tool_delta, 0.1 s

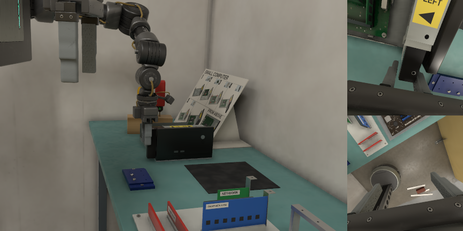R -129 50 509, 0 100 0, 3 0 -100, 110. L -76 342 1161, 1 100 0, 30 0 -95, 31. Base. Camera 411, 1 21 98, 100 -4 0

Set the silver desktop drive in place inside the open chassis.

R500500500 L484500492500500500497 B500500500
